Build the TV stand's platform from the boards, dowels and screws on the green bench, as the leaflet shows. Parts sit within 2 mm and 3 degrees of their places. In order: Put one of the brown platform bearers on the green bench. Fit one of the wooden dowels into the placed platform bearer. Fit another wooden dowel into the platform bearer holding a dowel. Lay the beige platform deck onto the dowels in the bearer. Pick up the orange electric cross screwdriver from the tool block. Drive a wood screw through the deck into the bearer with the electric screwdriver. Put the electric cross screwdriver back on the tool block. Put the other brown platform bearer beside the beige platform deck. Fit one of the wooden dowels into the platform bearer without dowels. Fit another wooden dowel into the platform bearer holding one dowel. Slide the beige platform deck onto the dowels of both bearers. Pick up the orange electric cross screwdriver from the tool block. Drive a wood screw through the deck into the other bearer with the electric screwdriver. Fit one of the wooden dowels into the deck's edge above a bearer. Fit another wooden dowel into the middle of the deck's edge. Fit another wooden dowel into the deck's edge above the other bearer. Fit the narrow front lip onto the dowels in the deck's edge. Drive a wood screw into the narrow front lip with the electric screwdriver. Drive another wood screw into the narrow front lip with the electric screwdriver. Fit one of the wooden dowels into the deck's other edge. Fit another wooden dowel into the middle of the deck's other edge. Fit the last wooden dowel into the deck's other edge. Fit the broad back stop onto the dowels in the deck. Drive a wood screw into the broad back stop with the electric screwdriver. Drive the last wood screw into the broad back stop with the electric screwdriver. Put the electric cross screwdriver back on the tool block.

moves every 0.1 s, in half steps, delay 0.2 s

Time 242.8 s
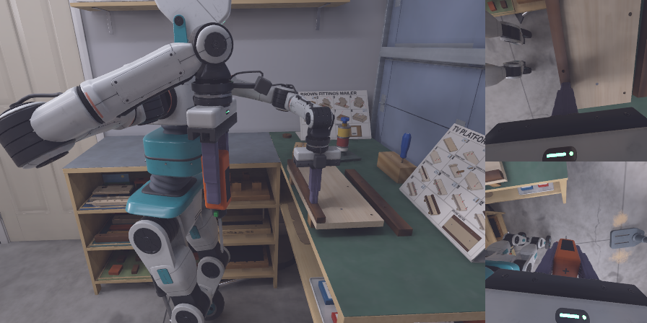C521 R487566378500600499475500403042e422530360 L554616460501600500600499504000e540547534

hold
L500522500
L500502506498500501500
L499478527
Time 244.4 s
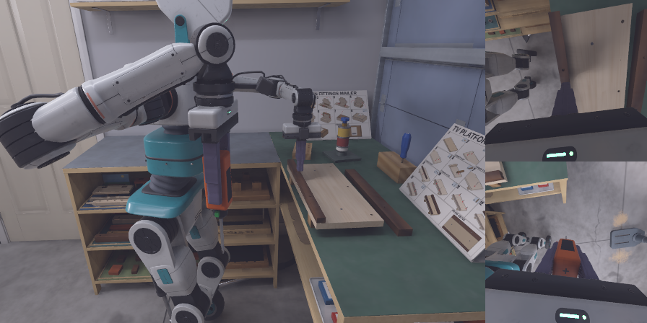C521 R488566378500600500475500403042e422530360 L552610513501600499600499504000e535543587

L498514544
L500520521
L499524508
L500524503
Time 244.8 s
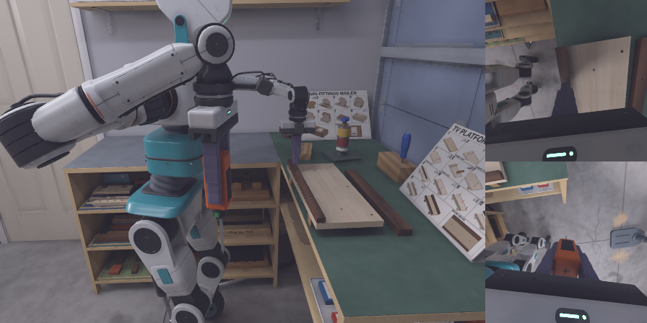C521 R488567378500600500475500403042e422530360 L551611529501600499600500504000e527542601

L500518500
L500516500
L500518500
L500524500
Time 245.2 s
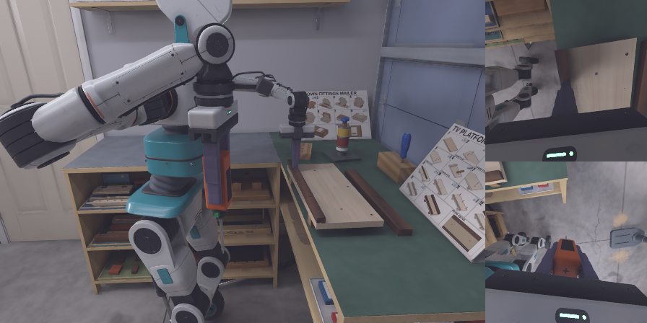C521 R488567378500600500475500403042e422530360 L551615530500600500600500504000e526544601

L500530500
L500534500
L500538500
L500538500
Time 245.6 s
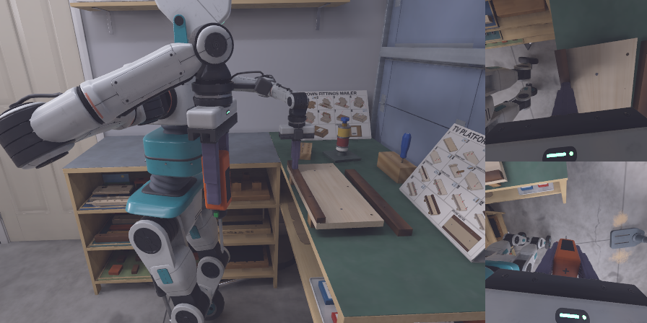C521 R488566378500600500475500403042e422530360 L551616530501600500600499504000e526545601

hold
hold
L500538500
L500540500
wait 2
L500522500
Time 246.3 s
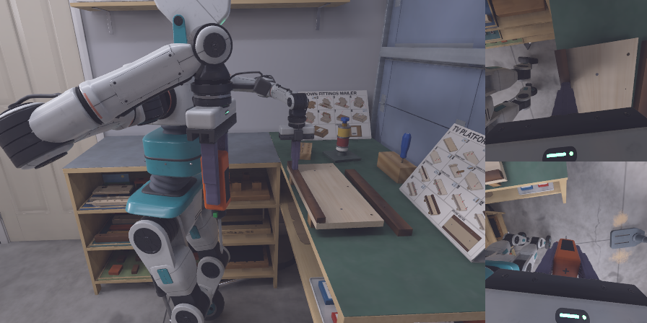C521 R487567378500600500475500403042e422530360 L551617530501600500600499504000e526545601

L500504503501500502510
L494484524500500500509
L486466549500500500520
L477464575
L475480593500500500532
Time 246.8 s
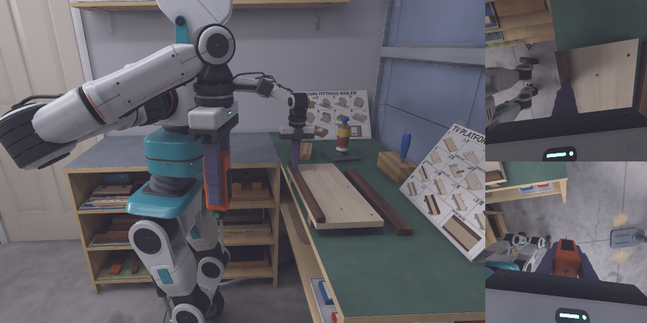C521 R488567378500600500475500403042e422530360 L551616532500600500600500504000e525544603

L473490600
L473496600500500500513
L473502600
L474506599500500500511
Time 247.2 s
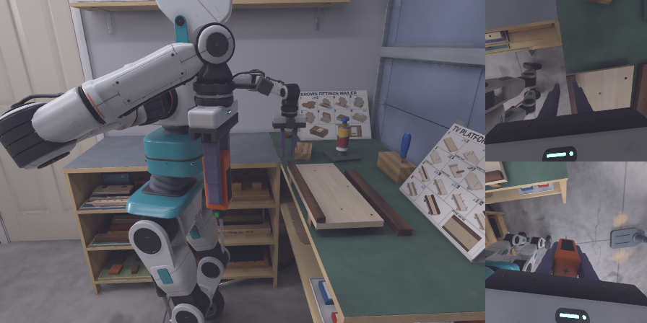C521 R488566378500600500475500403042e422530360 L545610551500600500600500504032e510539617

L476510595
L477512586501500502504
L482512565
L490508543
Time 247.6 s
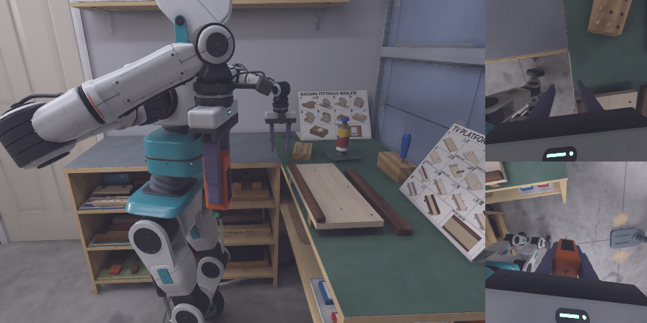C521 R488566378500600500475500403042e422530360 L540611572501600499600499504056e489532628

L494504521
hold
hold
L500502500
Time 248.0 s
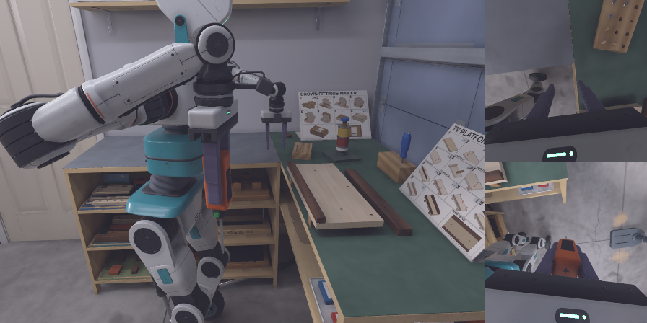C521 R488566378500600500475500403042e422530360 L537613582500600500600500504060e480529630

B501500501
B501500511
B500500527
R501498502 L500500503 B500500540
B500500542
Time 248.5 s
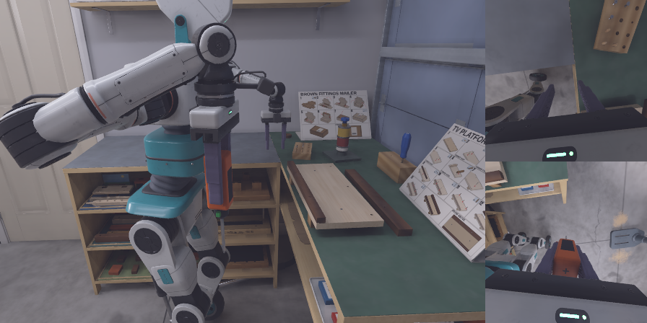C521 R490567378500600500476500403042e424530360 L536613583500600500600500505060e479529630

R501498502 B500500531
B500500513
R497498497 L500500497 B501500506
B503500511
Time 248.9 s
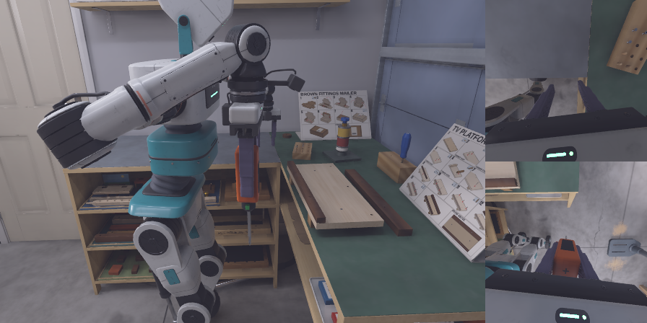C521 R503566385500600499488499401042e440530359 L526613594500600500599500517060e464529634

B506500522
R503498503 B509500531
L500500503 B511500539
B513501546
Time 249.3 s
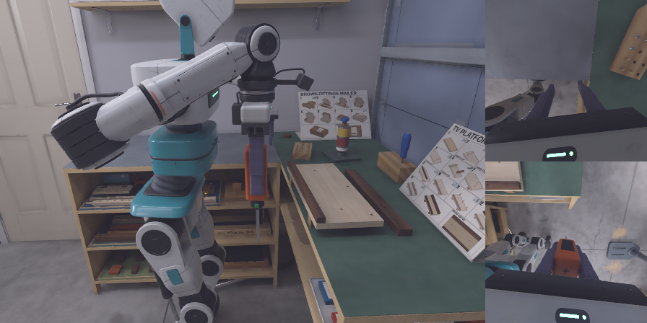C521 R508566387500600500491500400042e446530359 L523613597500600500598500520060e460529634

B515501553
R500498503 B516501559
R503498503 L500502500 B518501565
B519501570
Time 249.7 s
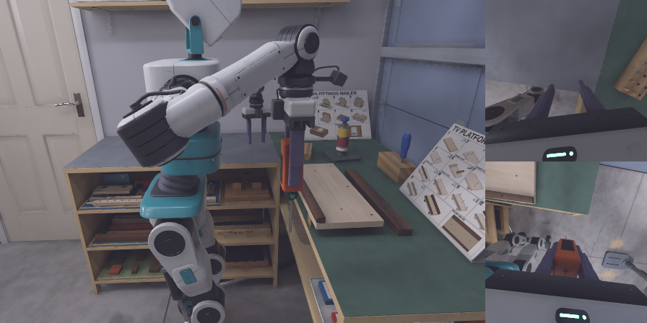C521 R528566397500600500505500400042e470530361 L514613607500600500594500533060e447529636

L498502501 B520501574
B521502577
B522502580
B523502582
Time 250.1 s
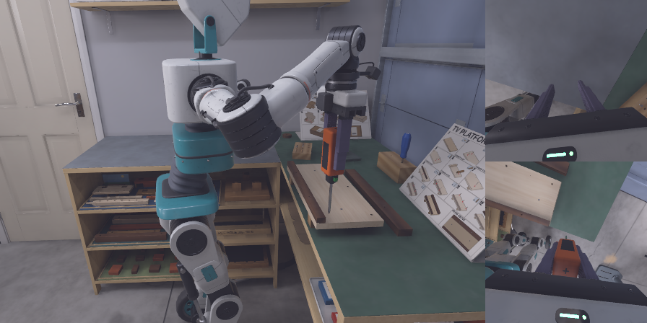C521 R556567418500600500526500403042e507530370 L498613620500600500585500552060e426529634

B523501582
B522501581
B522502580
B521502579
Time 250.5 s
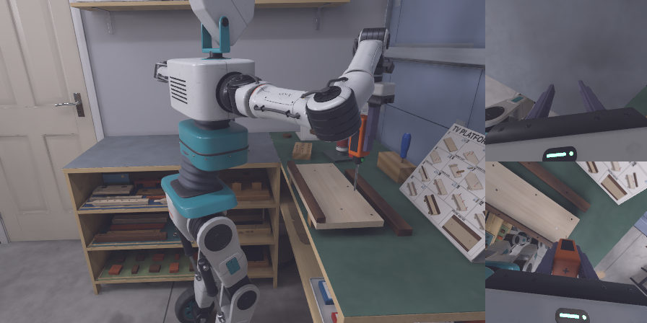C521 R582567449500600500549500413042e546530391 L476613631500600500570500572060e403529626

B521502576
B520501571
B518501566
B516501562
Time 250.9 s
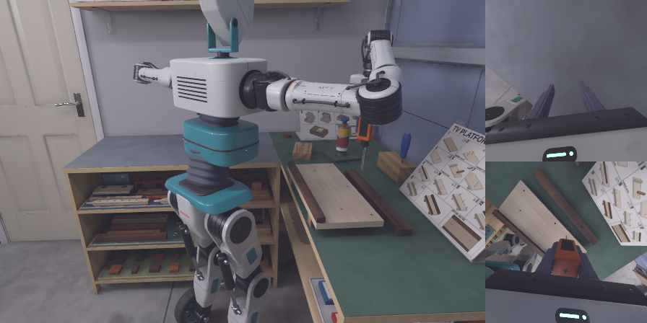C521 R599567485500600500568500427042e578530419 L452613636500600500551500586060e382529614

B515501556
R499498498 L500500500 B514500549
B512500541
B509500534
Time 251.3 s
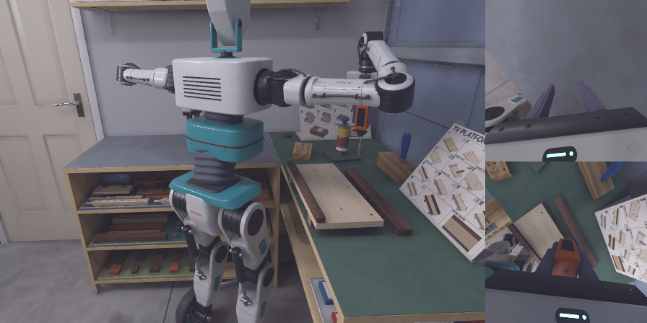C521 R606566515500600500581500441042e598530447 L433613635500600500533500594060e369529600

B507501526
L500500500 B505500517
R500498497 L501500502 B502500508
hold
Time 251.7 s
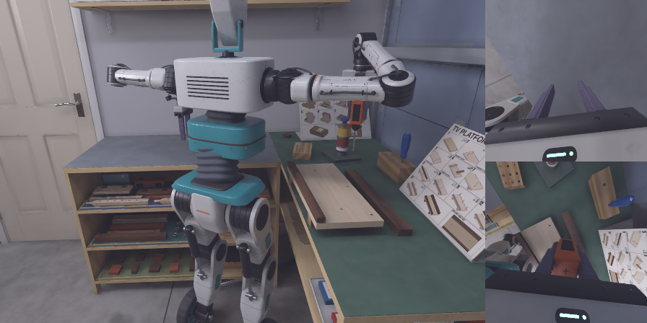C521 R607567532500600500587500450042e607530463 L423613634500600500523500597060e363529592

hold
hold
hold
hold
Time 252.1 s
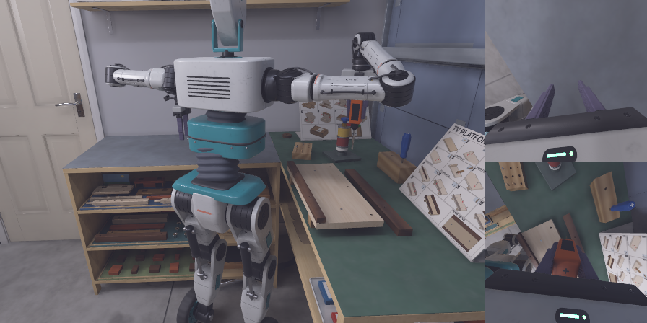C521 R607567534500600500587500451042e607530465 L422613633500600500522500598060e362529591

hold
R493502517
R487506537
R481512561
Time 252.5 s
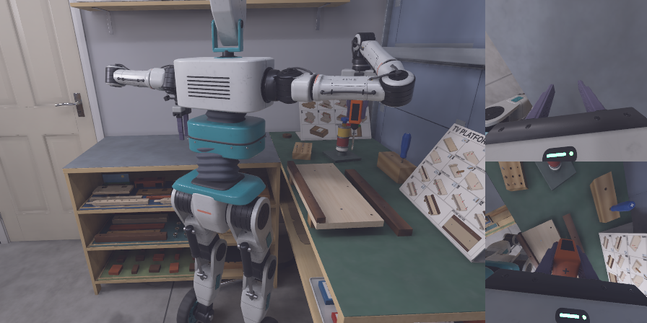C521 R607567534500600500587500451042e607530465 L422613633500600500522500598060e362529591

R475516582
R470518594
R467516600
R467514600
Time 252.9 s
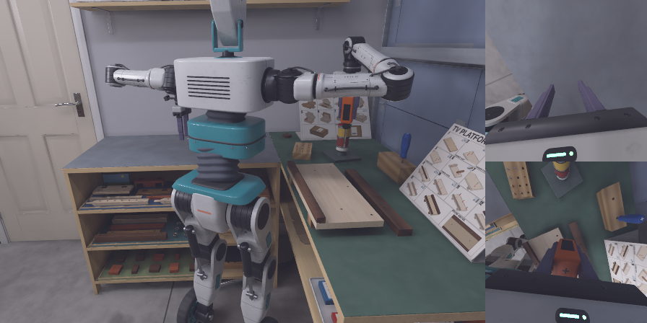C521 R603570549500600499587499451042e612528477 L422613633500600500522500598060e362529591

R468510601
R468506601e501488599
R467504602500500500500
R467504602
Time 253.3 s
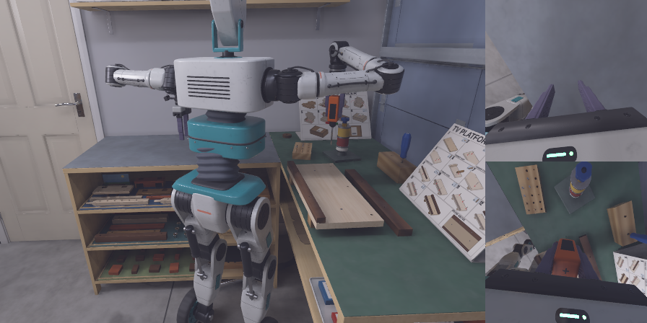C521 R595573571500600499587499451042e616527499 L422613633500600500522500598060e362529591

R468508601
R469514598
R469520598
R469526598
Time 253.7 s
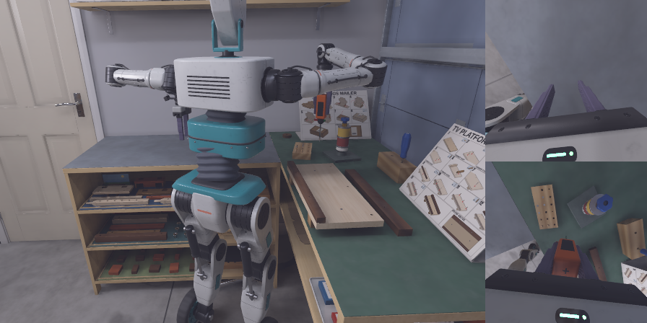C521 R588575593500600498587499451042e612525522 L422613633500600500522500598060e362529591

R470528597
R473530592501500502500
R477530583
R483524563
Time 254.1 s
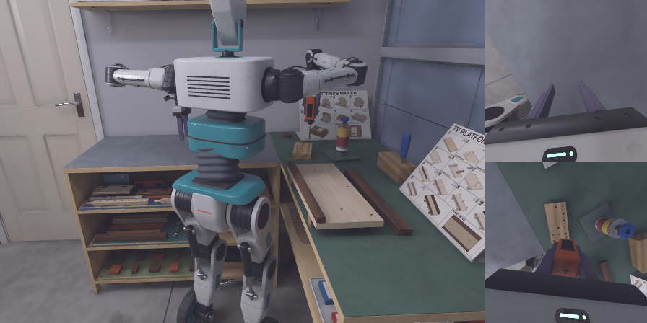C521 R581582614500600498587499451042e604526542 L422613633500600500522500598060e362529591

R490516540
R497506518
hold
hold
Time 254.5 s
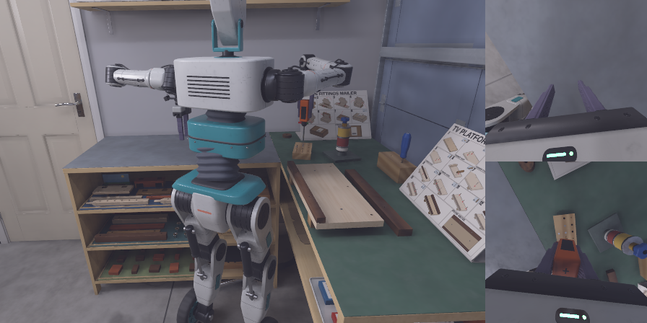C521 R577587626499600498587500451042e595528554 L422613634500600500522500598060e362529591

hold
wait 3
R501510504
R501520510
R501522507
